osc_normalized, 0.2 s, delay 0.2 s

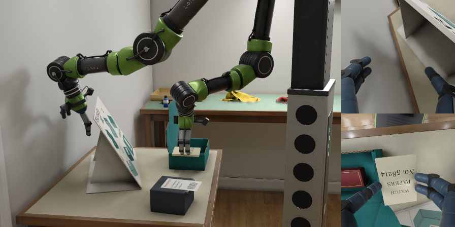R 318 43 98, 0 1 -100, -28 96 1, 60, tips 0 -39 136, 12 38 138, -12 38 138. L 691 206 208, 39 -45 -81, -87 11 -48, 106, tips 0 62 146, 12 -61 147, -12 -61 147. Base. Camera -281 1402 583, 43 -88 -23, -90 -43 -2

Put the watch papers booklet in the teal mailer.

[0.101, -0.250, -0.042, -0.002, -0.001, 0.010, 0.29, 0.000, 0.000, 0.000, 0.000, 0.000, 0.000, 0.000, 0.000, 0.000, 0.000, 0.000, 0.000, 0.000, 0.000, 0.000, -0.13, 0.000, -0.055, -0.003, 0.000, 0.049, -0.003, 0.000, 0.049, -0.003, 0.000, 0.000, 0.000]
